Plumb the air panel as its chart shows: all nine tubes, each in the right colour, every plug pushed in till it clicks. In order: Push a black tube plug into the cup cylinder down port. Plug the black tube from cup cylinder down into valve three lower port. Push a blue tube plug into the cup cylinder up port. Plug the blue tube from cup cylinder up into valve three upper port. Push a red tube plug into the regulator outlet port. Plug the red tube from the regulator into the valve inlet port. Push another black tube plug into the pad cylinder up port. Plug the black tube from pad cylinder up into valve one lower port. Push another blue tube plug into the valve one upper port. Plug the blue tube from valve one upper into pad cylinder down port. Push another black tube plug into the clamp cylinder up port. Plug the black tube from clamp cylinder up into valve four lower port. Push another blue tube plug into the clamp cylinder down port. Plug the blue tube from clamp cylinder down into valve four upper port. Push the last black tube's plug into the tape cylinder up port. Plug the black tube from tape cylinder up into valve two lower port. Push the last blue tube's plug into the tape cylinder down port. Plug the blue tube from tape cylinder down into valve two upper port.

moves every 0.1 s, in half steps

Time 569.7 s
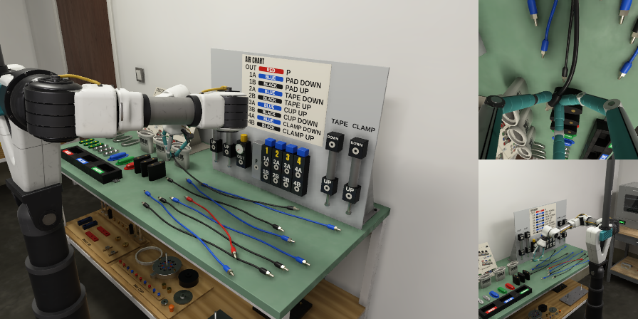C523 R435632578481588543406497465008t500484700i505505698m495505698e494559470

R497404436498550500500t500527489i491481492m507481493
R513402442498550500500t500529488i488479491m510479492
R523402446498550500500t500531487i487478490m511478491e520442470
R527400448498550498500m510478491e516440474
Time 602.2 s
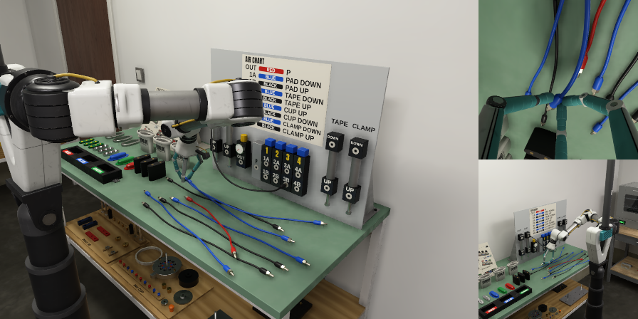C523 R450648556487592537412507453008t500487699i506509698m497508697e502550455

R464446471504546484500
R478436482504546484500e492478522
R490432496502546484500t500520493i484485492m515485492e487470536
R504436510502546484500e483466544
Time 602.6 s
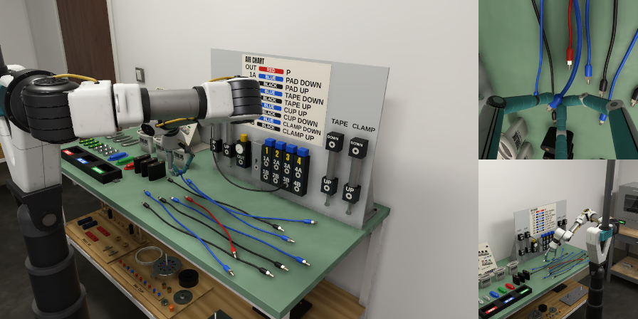C523 R447639553506591540404516478008t500487699i506509698m497508697e501548458

R514442524502546484500t500523492i481484490m518484490
R525458536502546484500t500521492i483485491m515485491
R533472544502546482500t500519493i485487492m513486492
R537484549502546482500
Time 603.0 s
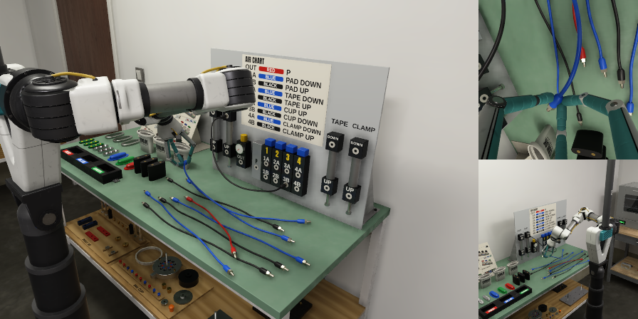C523 R451631556522590538403523501008t500487699i506508698m497508697e496544467

R537494553502546482500
R537502553502546484500
R537506555502546484500
R539508553502544482500
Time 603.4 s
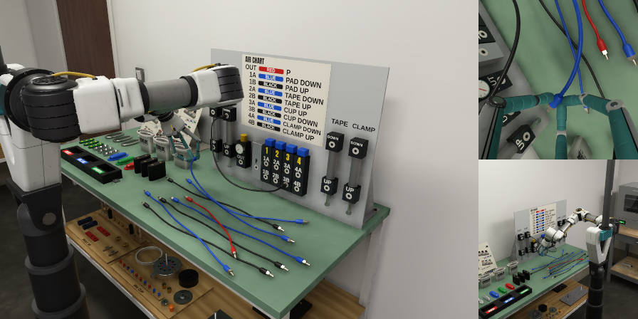C523 R460631566541586529410533529008t500487699i506509698m497508697e489545479

R539510555504544482500
R543512559504544482500e439518567
R547512563504542484500
R553512567502532488500t500520493i483486491m515486492
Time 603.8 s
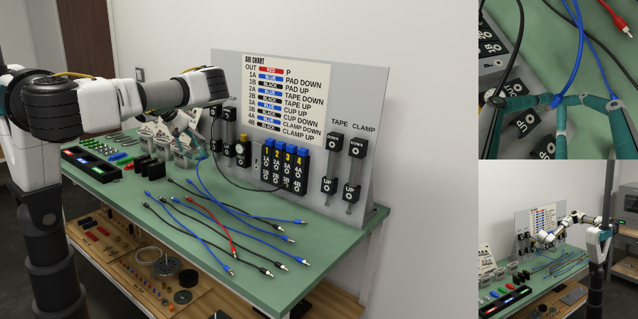C523 R469633575555582518424540551008t500487699i506509698m497508697e479548490

R555512567t500523492i480484490m518484490
R551512557502508496500t500525490i477482487m521482488
R541510545t500526490i476482487m522481487
R524504526
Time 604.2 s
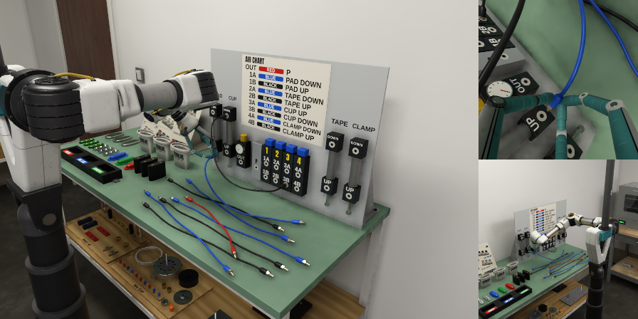C523 R477635584559580513430543557008t500487699i506508698m498508697e473552495

Rt500519493i484486492m514486492
Ri485487492m513486492
R498498500m513486493
hold
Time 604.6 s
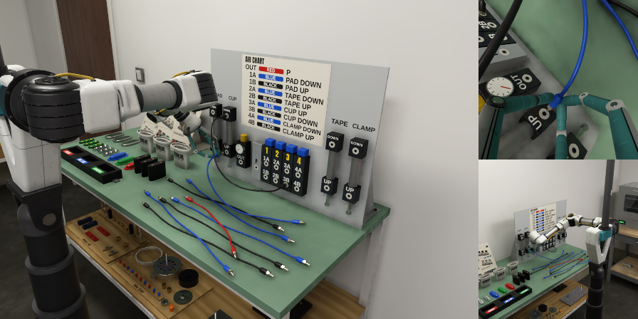C523 R479635587559580513430542558008t500487699i506509698m497508697e472552496

hold
R500498508500504500500
R504498512498508502500
R506498516498508502500
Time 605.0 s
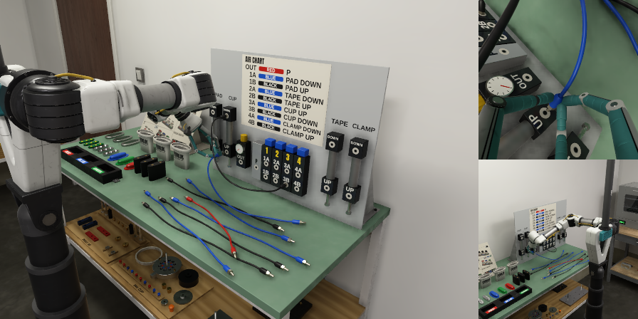C523 R480635588559580512431542559009t500487699i506509698m497508697e471553497

R508498514
R506498512
R506498510
R508498512
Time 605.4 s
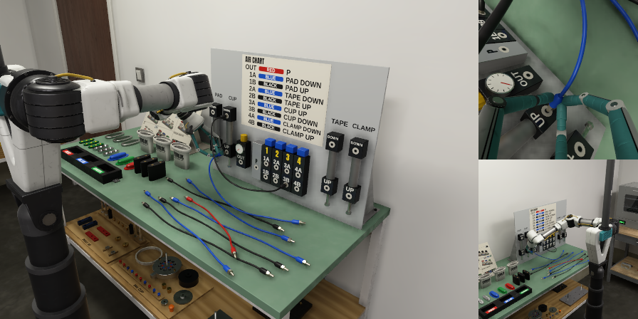C523 R482636590559580510432542560009t500487699i506509698m497508697e469554498

R510498514
R510496514
R508496512
R508496510t500522492i481485490m516485491
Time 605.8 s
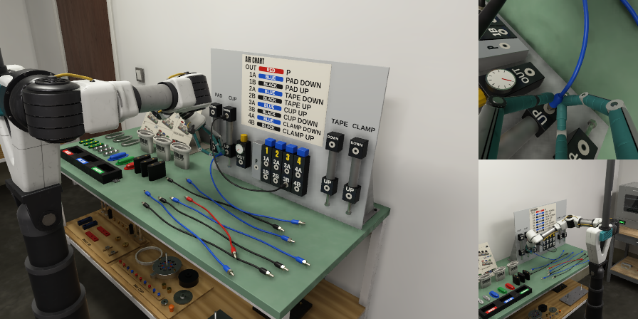C523 R483635591559580510432542560009t500487699i506509698m498508697e468554499

R504498508t500524491i478483488m519483489
Rt500526490i475482486m521482488
Rm521481487
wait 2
R498498502t500513495i487491494m511490494
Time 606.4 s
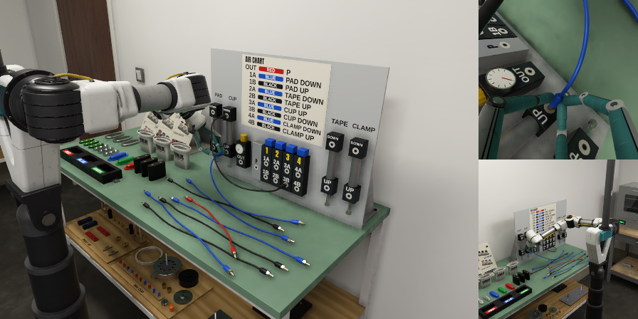C523 R484635592559580510432542560008t500487699i506509698m498508697e467554499

R496498498t500501500i500500501m500500501e500494502
Rt500499500i501500500m499501500
R496498498t500499500i501501500m499501500
Rt500498499i501500499m498501499
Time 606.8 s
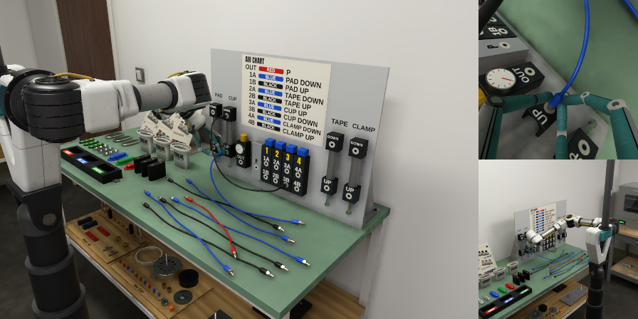C523 R483636592559580510432542560013t500484699i508510698m497509698e467553499

R494498496498502500500t500498500i502501500m498501500
R490498494490506508500t500493500i508502500m490503501
R484498490482512516500t500495501i509501501m488502502
R480500490476518522500m489501501
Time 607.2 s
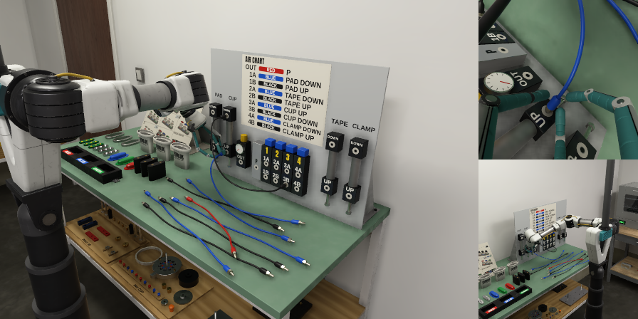C523 R482636590555584503432542560027t500478699i516511699m486511699e466553500

R478500488474518522500t500503500i500497501m500496501
R482500490480514516500t500505500m502497501
R488500492t500505500i497497501
R494500494t500505500i496498500m504497500
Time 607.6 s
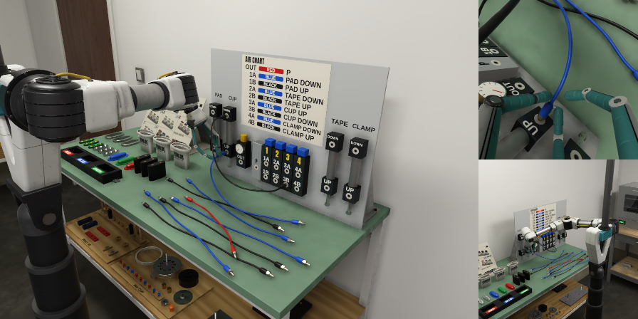C523 R479637588547588491433542561021t500483700i515509700m486508700e458555505

R500498496t500505500i495497500m505497500
R502496496t500505500i495497500m505497500
R502496498t500506500i496497500m505497500
R500496500t500506500i495497500m505497500
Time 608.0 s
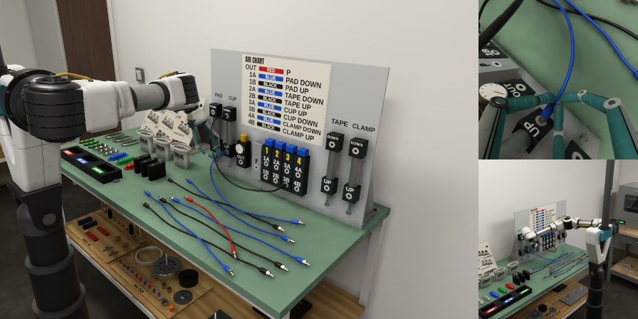C523 R480636588547588490433542561008t500488700i509505700m492505700e459555505

Rt500506500i495497500m505497500
Rt500504499i494497499m506496499
R500496502t500503499i494496499m507495499
Ri493496499
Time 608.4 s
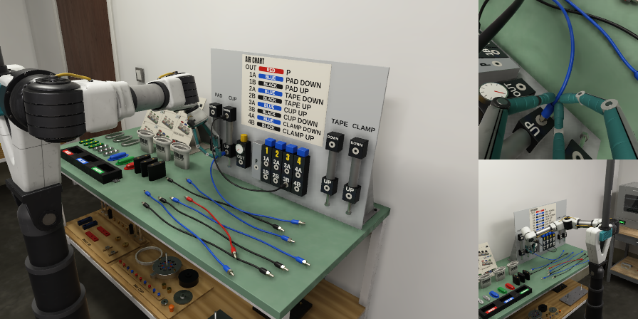C523 R480636588547588490433542561005t500488701i507504701m495504701e458555505

R502492504i493496499m503497499
R506492506i493495498
R508492510t500512496i488492494m513491494
R510494512t500527489i470482483m531481483
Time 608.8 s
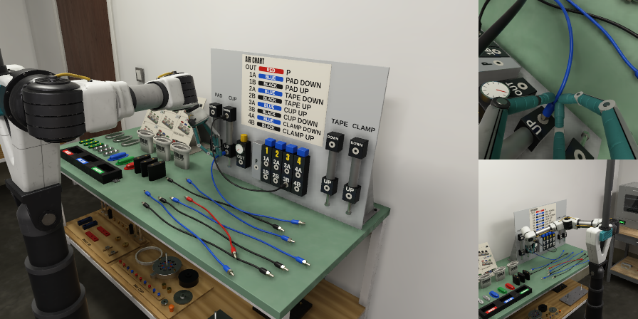C523 R480636588547588490433542561002t500489701i505503701m497504701e457555505

R510496514t500540480i454473469m545472468
R512496516t500543477i450471464m548470464
R514496516
R514494516
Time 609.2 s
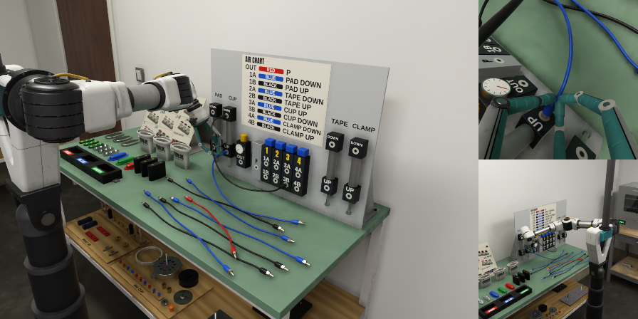C523 R481636590546588490433542561000t500490700i505502700m499503700e455556506

R512496514
R514494516
R516496518
R512496512
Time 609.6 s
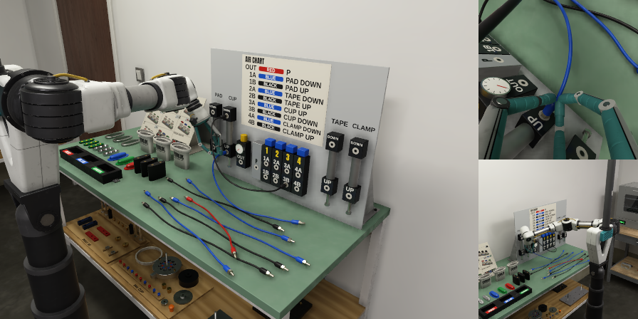C523 R481636590546588489433543561000t500490700i505502700m500503699e452556507

R506496506
R504496500
R502496498
R500496498
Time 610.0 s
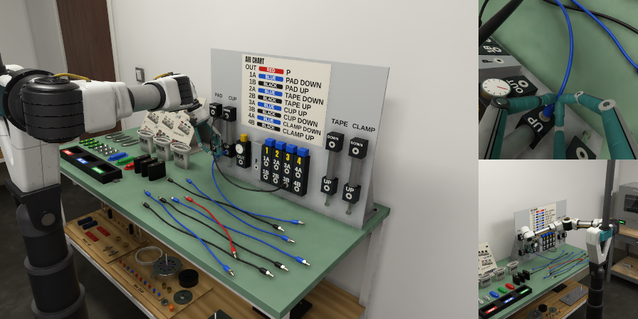C523 R481636589546588490433542561000t500490700i505503700m499503700e455556506

hold
hold
hold
Rt500541478i451472465m546471465
